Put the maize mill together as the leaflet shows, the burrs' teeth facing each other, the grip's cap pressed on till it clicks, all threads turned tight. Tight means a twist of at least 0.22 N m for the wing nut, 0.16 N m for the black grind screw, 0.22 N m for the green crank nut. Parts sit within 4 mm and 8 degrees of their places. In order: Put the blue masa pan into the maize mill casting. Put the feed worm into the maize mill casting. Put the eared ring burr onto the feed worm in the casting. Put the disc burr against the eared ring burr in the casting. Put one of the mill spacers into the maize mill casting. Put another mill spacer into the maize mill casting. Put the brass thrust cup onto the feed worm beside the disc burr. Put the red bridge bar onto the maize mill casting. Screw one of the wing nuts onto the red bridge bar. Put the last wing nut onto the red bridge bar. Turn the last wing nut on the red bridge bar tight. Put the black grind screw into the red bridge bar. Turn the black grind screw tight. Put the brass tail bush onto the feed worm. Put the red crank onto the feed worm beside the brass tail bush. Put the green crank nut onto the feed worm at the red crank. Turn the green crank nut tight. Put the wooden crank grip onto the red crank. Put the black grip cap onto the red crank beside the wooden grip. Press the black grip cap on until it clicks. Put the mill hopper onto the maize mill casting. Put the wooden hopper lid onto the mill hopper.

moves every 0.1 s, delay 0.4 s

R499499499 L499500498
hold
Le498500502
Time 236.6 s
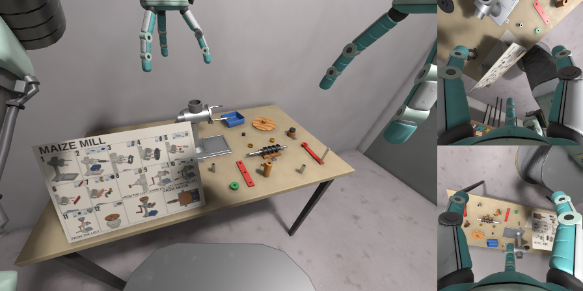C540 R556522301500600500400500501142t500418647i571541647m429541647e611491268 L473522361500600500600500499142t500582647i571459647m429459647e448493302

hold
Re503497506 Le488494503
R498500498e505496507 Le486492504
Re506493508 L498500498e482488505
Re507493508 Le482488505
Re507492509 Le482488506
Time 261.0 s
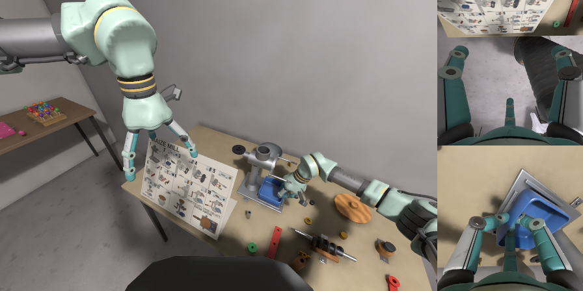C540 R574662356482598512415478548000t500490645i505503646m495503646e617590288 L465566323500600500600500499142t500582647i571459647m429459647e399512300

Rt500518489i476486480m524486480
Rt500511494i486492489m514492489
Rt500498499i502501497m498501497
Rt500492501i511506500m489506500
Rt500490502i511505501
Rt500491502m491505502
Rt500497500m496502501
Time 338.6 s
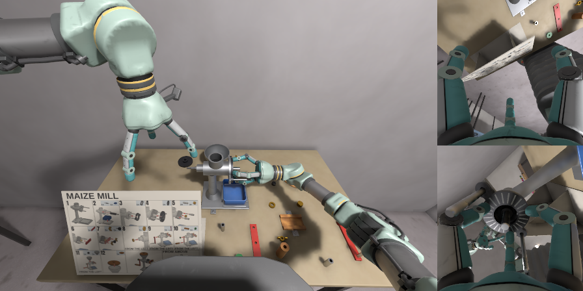C540 R517624358400498505494540409065t500454646i533519643m467519643e599608290 L465566323500600500600500499142t500582647i571459647m429459647e398512299

R522499499i510506501m494504500
R541499498i504502500
R552499498t500502500i500500499
R551499498t500503500m499501500
R541498498t500503500
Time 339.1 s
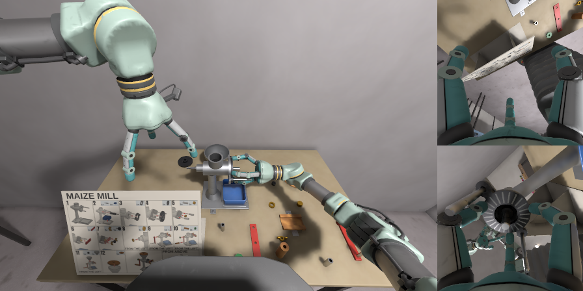C540 R517624359400498505494540409080t500448646i540523647m460522647e599608290 L465566323500600500600500499142t500582647i571459647m429459647e398512299

R525498498
hold
hold
hold
hold
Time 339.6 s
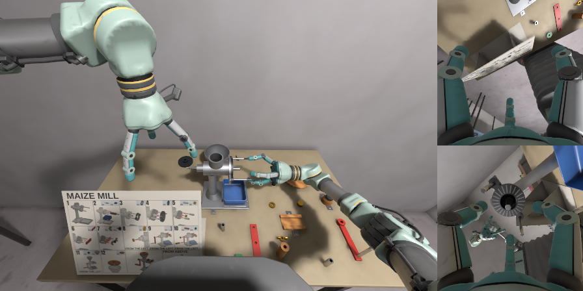C540 R535624358400498506494540409084t500449647i543525646m457525647e606605288 L465566323500600500600500499142t500582647i571459647m429459647e398512299

hold
hold
R512499494501500496500t500504500i496498500m504498500
R525500490502500491500t500512494i490494493m510494493
R544501484503500485500t500512493i489494493m510494492
R554501480504499482500t500511490i489494489m511494488
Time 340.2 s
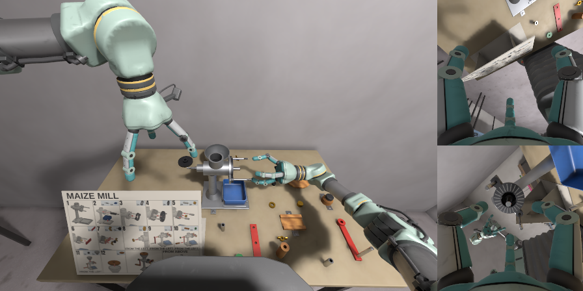C540 R538624358400498505494540409084t500449647i543525646m457525647e607604288 L465566323500600500600500499142t500582647i571459647m429459647e398512299

R561501478504499480500t500508492i495497494m504497494
R563501478504498480500t500503496i496498494m504498494
R563501478504498479500i497498496m503498497
R562502478504498479500t500499500
R562501478504498479500t500501499
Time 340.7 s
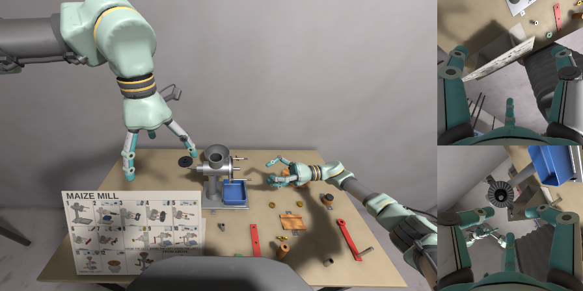C540 R553625353401515505502544410055t500464638i530518637m470518637e616598283 L465566323500600500600500499142t500582647i571459647m429459647e398512299

R562501477504498479500t500503497
R562501478504497479500t500503499i499499499m502499499
R561502477503497479500t500502501i495497498m505497498
R561502478503497479500t500501499i500500501m499500500
R561502478503497479500i501501501m498501501
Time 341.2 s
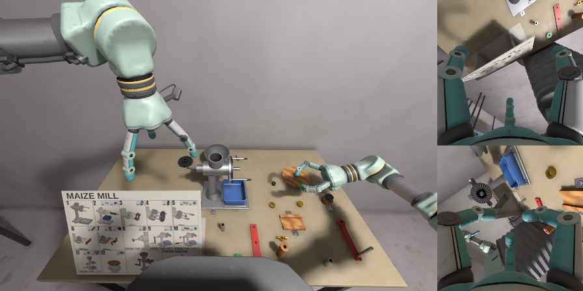C540 R580627344410543505517546413048t500466635i527515632m473515633e629585274 L465566323500600500600500499142t500582647i571459647m429459647e398512300

R561501478503496479500
R561502478502496479500m499501500
R561502478502495479500
R561502478502495479500
R561502478502495479500
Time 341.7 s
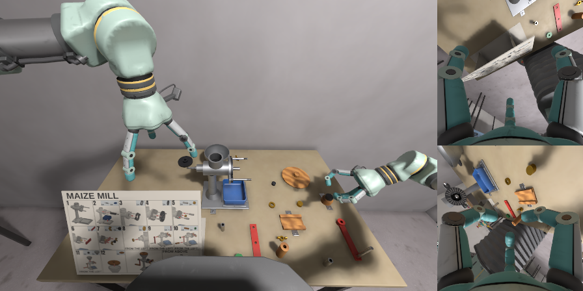C540 R607630335427568504534542416045t500469633i526515632m474515633e637574266 L465566323500600500600500499142t500582647i571459647m429459647e398512300

R561502477502495479500
R560503478501495479500
R560503477501495479500
R560503478501495479500
R561502478501495479500
